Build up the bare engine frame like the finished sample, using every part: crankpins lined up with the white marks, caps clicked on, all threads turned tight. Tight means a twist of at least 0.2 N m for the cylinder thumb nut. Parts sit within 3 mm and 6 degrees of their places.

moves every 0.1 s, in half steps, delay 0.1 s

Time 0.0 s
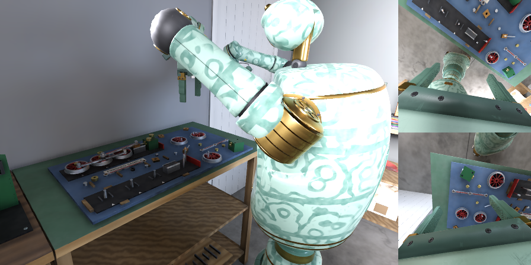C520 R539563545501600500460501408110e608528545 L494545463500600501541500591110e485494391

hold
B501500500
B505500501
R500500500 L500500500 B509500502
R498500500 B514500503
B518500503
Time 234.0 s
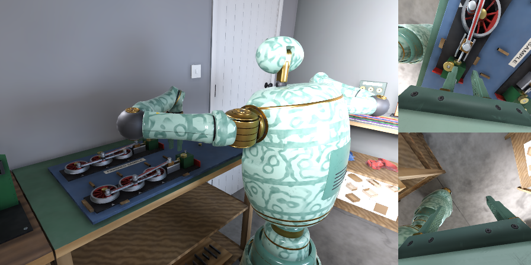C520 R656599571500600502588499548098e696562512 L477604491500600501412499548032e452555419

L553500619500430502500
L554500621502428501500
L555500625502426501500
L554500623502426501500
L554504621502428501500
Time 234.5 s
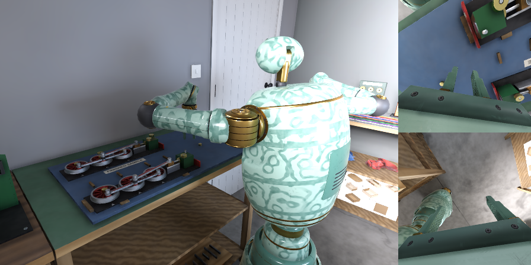C520 R656599571501600502588499548098e696562512 L491604523500600500401500484032e459558454

L546516606502436501500
L538530590504446501500
L529544567504460501500
L519548543502474501500
L507538521502488501500
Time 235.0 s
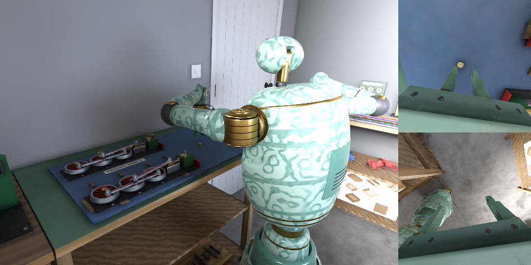C520 R656599571500600502588499548098e696562512 L502611546500600500421500439032e475563478

L501524506
L498512500
hold
hold
hold
hold
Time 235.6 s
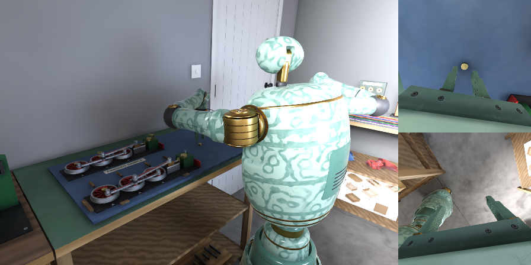C520 R656599571500600502588499548098e696562512 L503616548499600501423500437032e477567480

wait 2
L501506498
L501514498500498498500
L501526498
L504534499500500498500e506530499
L504530499
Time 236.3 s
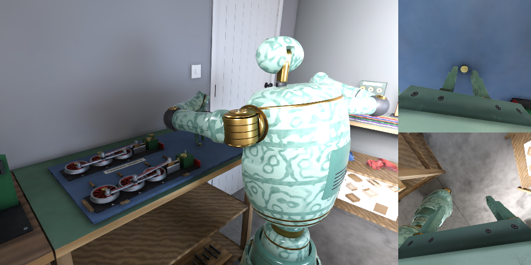C520 R656599571500600502588499548098e696562512 L503620548500600501423501436032e477569479

L502520501
L500510500
hold
hold
hold
L500498500500500500467
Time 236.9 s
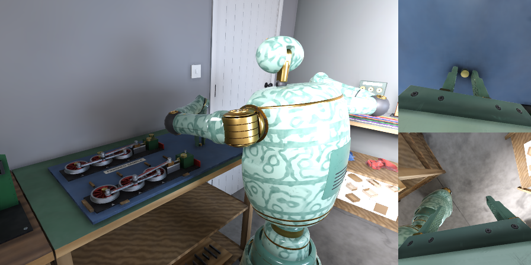C520 R656599571500600502588499548098e696562512 L503624548500600501423501436032e478573479

L500498498
hold
hold
hold
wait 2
L500486498
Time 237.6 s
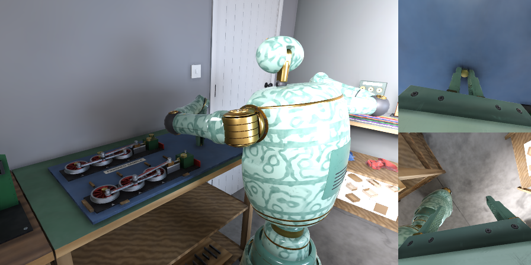C520 R656599571500600502588499548098e696562512 L503624548501600501423501436016e478573479

L497468497
L490440486
L482422467500498500500
L466416444
L454426421498498499500
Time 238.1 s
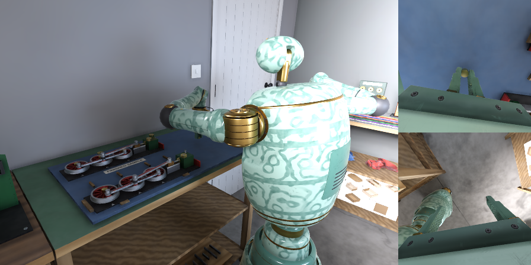C520 R656599571500600502588499548098e696562512 L500610543500600501423501436016e474566476

L441450399498498499500
L431474385498498499500e436494396
L428490380498498499500
L428498380498498499500
L429502377498496500500
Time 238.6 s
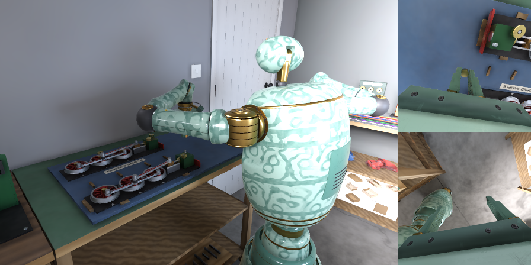C520 R656599571500600502588499548098e696562512 L484601516501600502424502434016e458561452

L430502379
L428502380498498499500
L428502380498498499500
L428502380
L428502382498498500500
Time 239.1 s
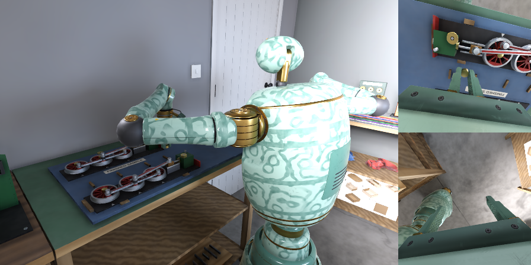C520 R656599571500600502588499548098e696562512 L465601485501600502426501433016e453560416

L428502380498496500500
L428502380
L434502390498498500500
L441504401
L455514423498498500500
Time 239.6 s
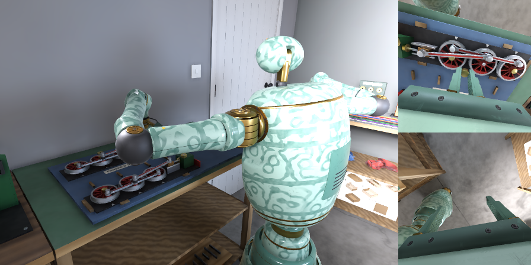C520 R656599571500600502588499548098e696562512 L446602455500600501428501431016e461559386

L469528448
L483540471
L493546487500500500500
L499538496
L500526498
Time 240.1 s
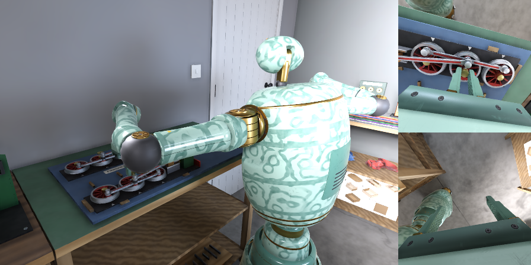C520 R656599571500600502588499548098e696562512 L440611445500600500428501431016e467559377

hold
L500502500
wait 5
L500500500
L497502503
L495502503
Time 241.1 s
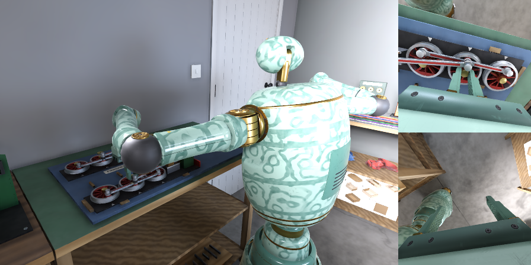C520 R656599571500600502588499548098e696562512 L440613445500600501428501431016e467559377

L493502504500500502500
L494504501
L498506500
L500508500
L500510500
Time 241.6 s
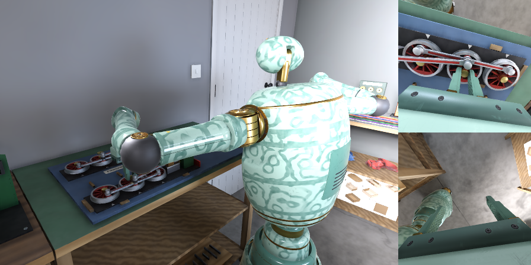C520 R656599571500600502588499548098e696562512 L439615445499600501428500431016e467560378

L500510500
L500508500
L500512500
L500512500
L500514500
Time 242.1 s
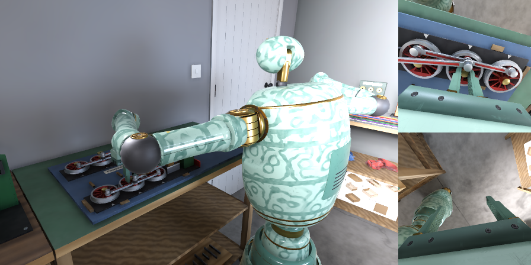C520 R656599571500600502588499548098e696562512 L439616445499600501428500430016e467560378

L500518500
L498500500500500500500
L500500500
hold
hold
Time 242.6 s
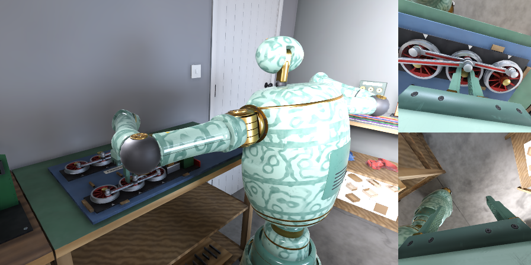C520 R656599571500600502588499548098e696562512 L439617445499600501428500430016e467560378

hold
hold
L500498500500500500511
L500496500
hold
hold
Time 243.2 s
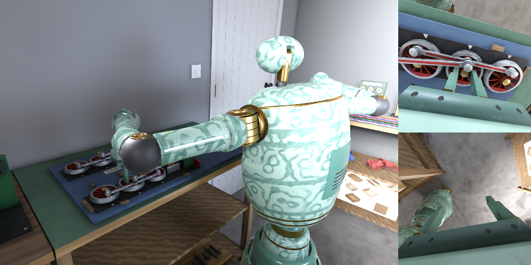C520 R656599571500600502588499548098e696562512 L439617446499600501428500430027e467560377

hold
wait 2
L500484500
L500464500
L500438500
L502420500500500500508
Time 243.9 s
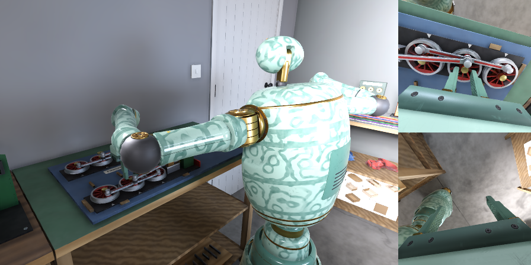C520 R656599571500600502588499548098e696562512 L439611445499600501428500430027e467560377

L502428500
L500452500
L498476500
hold
hold
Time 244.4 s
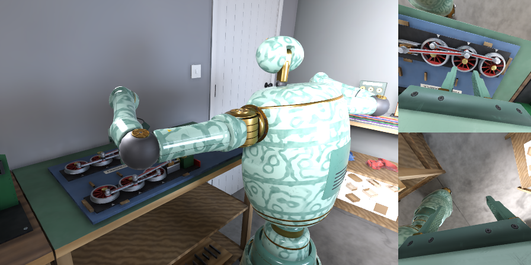C520 R656599571500600502588499548098e696562512 L439598446499600501428500431035e466558379

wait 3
B502503498
B507513492
B515527483
L495504497 B523539475
L493504498500500498500 B528547470
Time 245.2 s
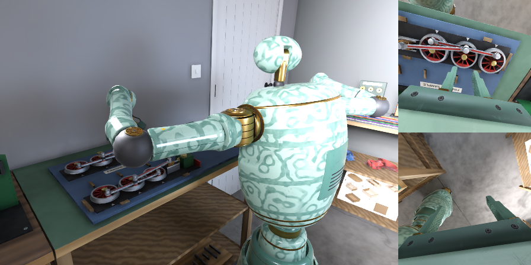C520 R654599568500600502589499546098e692562508 L434597448499600501426500432035e459558380

B528549469
B526546471
B522537476
B515525484
L504498501
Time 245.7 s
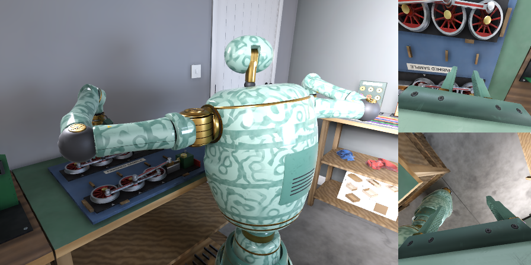C520 R638598555501600502593499536098e671562492 L407598458500600501420501440035e425558389

hold
hold
hold
hold
hold
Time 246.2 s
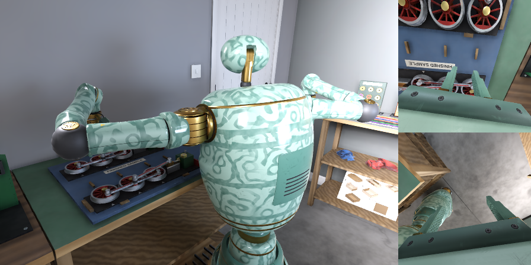C520 R637599554501600502594499535098e668562490 L405598459500600501419500441035e422558390

hold
L497498511500500500507
L488500528
L480500554500502500500
L472498579
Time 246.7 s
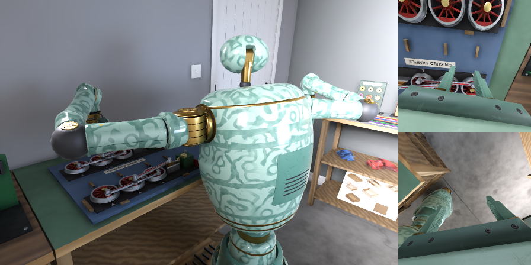C520 R637599554501600502594499535098e668562490 L403598462500600501419500441042e421558392

L462498606500502502500
L454500624500504502500
L451506631
L452514633500502502500
L455532622500502502500
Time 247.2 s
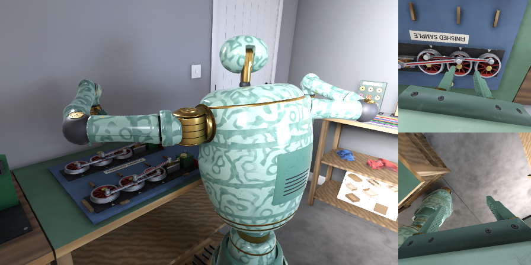C520 R637599554501600502594499535098e668562490 L393598490500600501418501443042e414559421

L460548606501504504500
L469558577
L480558552
L490544525
L496528509
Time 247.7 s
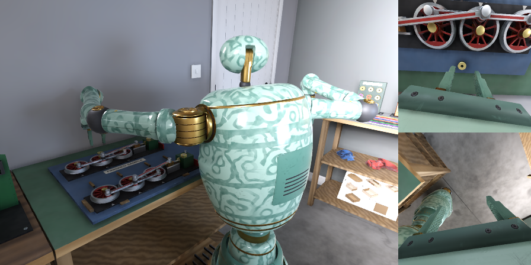C520 R637599554501600502594499535098e668562490 L384611514500600500417500445042e418562450

L498512500
L500504500
hold
hold
hold
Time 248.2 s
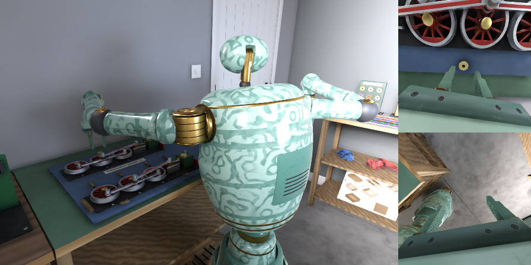C520 R637599554501600502594499535098e668562490 L384614515499600501417500445042e419564451

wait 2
L502506500502500500500
L504516499
L506530499501500498500
L506538499
L504534501
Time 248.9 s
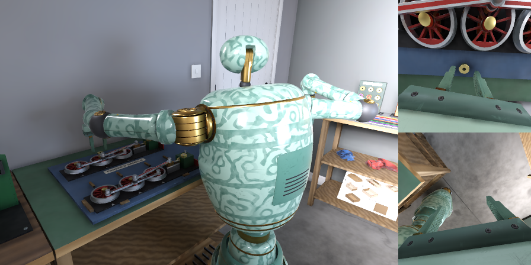C520 R637599554501600502594499535098e668562490 L385619515500600502417501445042e419566450

L502522501
L502510500
hold
hold
hold
L500500500500500500460
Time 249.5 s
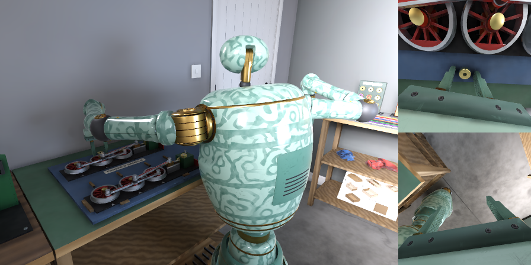C520 R637599554501600502594499535098e668562490 L385623515500600502417501445042e419569450

L500500498500500500460
L500500498500500500460
L500498498500500500490
L500498500500500500490
L500498500500500500490
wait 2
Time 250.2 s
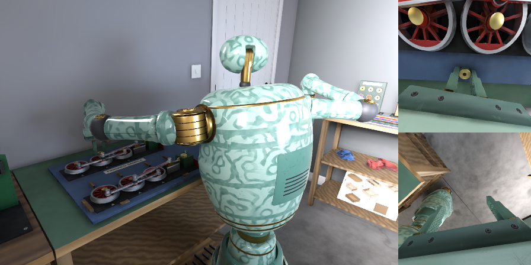C520 R637599554501600502594499535098e668562490 L385623515500600502417501445024e419569450

hold
L500486500
L504468499500498500500
L517442496500490500500
L535422492500480500500
L562416485500464498500
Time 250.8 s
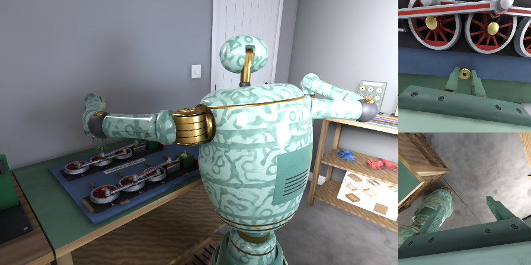C520 R637599554501600502594499535098e668562490 L387615515500600502420501441024e418566449

L588424481500448498500
L614446479498434499500
L630470475498424499500
L637488473499420496500
L635496471499420496500e499514486
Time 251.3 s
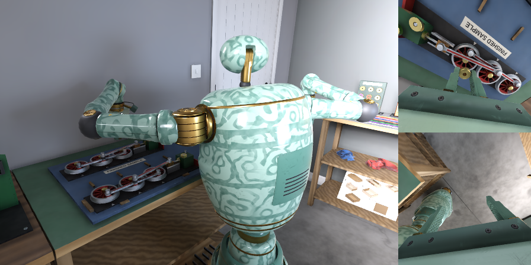C520 R637599554501600502594499535098e668561490 L414600510499600502463501407024e415563439

L637500471499420496500e500508498
L639500472500418498500e503510514
L637500473498420499500e508512531
L639500472497418497500e511508545
L639500472499418496500e516508558
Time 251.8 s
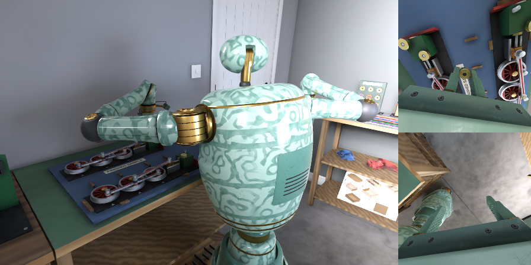C520 R637599554501600502594499535098e668561490 L450600503499600501534502406024e416566440

L634500474500420498500e523510571
L622498477500428498500e529512577
L604500479500440498500
L578506483500454498500
L551512490500470498500
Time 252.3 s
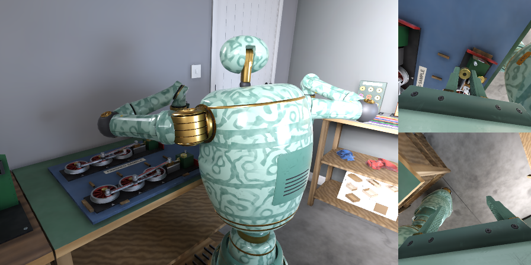C520 R637599554501600502594499535098e668562490 L481601497499600501583501444024e422569458

L528516495500484498500
L510516498
L502510500
L500504500
hold
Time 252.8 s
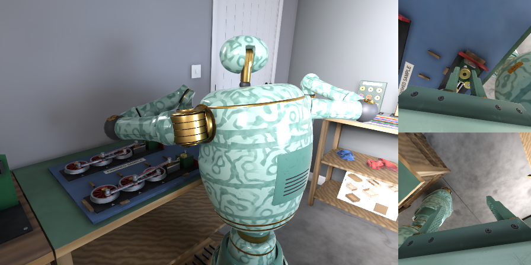C520 R637599554501600502594499535098e668562490 L486604496500600501588500453024e425574463

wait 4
L501500498
L501504498
L501506498
L501508498
L501508498
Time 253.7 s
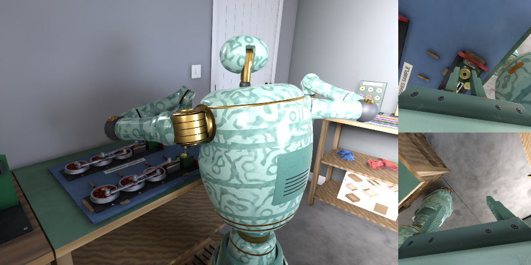C520 R637599554501600502594499535098e668562490 L486605496500600501588500453024e426574463

L500508498
L500508498
L500508500
L500508500
L500508500
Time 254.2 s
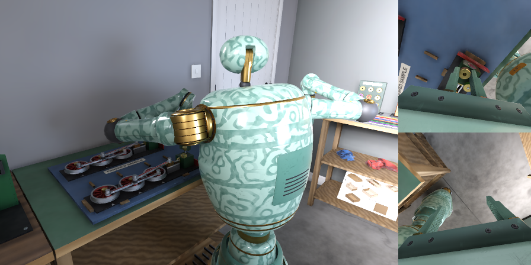C520 R637599554501600502594499535098e668562490 L486608496500600501588500453024e426576462

L502508500
L502508500
hold
L500502498
hold
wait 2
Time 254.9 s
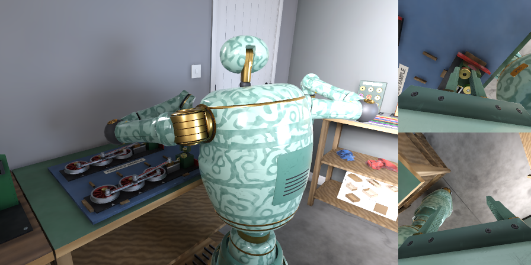C520 R637599554501600502594499535098e668562490 L486609496500600501588500453024e426577462

L500502500500544500500
L500502498500588500500
L500502498500608500500
L500502498500608500500
L500502498500608500500
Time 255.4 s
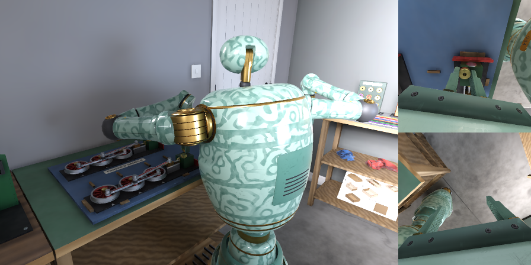C520 R637599554501600502594499535098e668562490 L486609496501600501547501412024e424573461

L500502498500610500500
L500502498500608502500
L500502498500608502500
L500502498500608500500
L500502498500610500500
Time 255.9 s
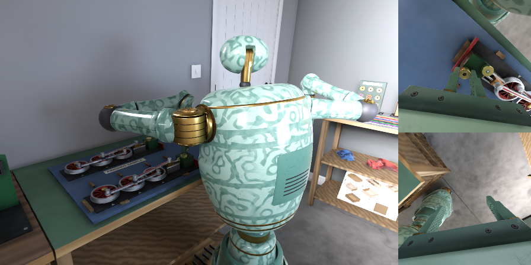C520 R637599554501600502594499535098e668562490 L486609496500600501452501412024e423563460

L500502498500608500500
L500502498500608500500
L499502496500608500500
L499502496500610500500
L499502496500608500500
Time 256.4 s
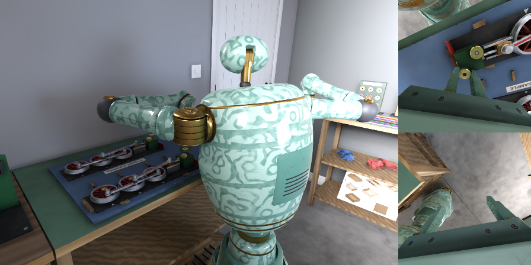C520 R637599554501600502594499535098e668562490 L486609496501600501400501492024e422555460

L499502496500608500500
L499502496500608500500
L499502496500610500500
L497502497500610500500
L497502497500608502500
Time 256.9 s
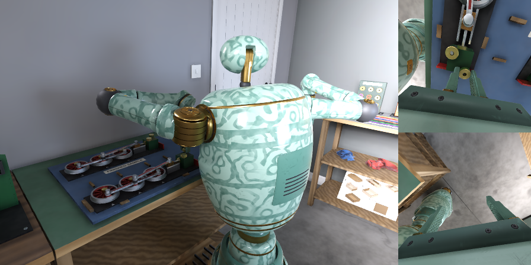C520 R637599554501600502594499535098e668562490 L486609496501600501439500579024e423548459

L497502497500606502500
L497502497500610500500
L498502499500610500500
L498502499500610502500
L498502499500608502500
